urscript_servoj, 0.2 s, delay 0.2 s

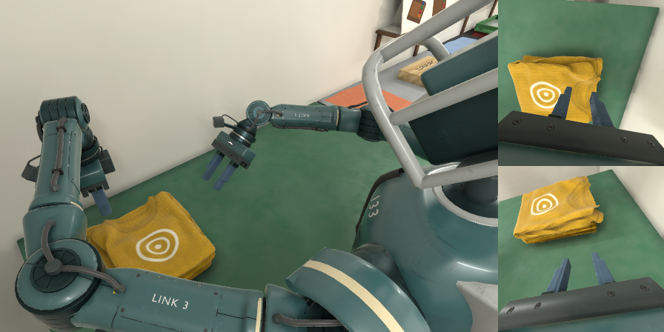R joints 77 20 -76 73 -71 59 -47, 546 60 76, 0 74 -67, 100 0 0, 40. L joints 99 44 -86 68 94 -102 -75, 560 323 152, 1 -3 -100, 99 -17 1, 34. Torso joints 258. Base. Camera -24 410 638, 61 -50 -62, -65 -76 -1
servoj([1.3524, 0.3418, -1.3332, 1.2686, -1.2432, 1.0281, -0.8168]) # right
rq_move(161) # right
servoj([1.7354, 0.7688, -1.4938, 1.1793, 1.6343, -1.7728, -1.3165]) # left
rq_move(175) # left
set_torso([0.258])
set_base([0.000, 0.000, 0.0000])

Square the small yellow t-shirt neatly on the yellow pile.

servoj([1.3307, 0.3638, -1.3149, 1.2794, -1.2233, 1.0235, -0.8414]) # right
servoj([1.7408, 0.7469, -1.4943, 1.1878, 1.6249, -1.7830, -1.2998]) # left
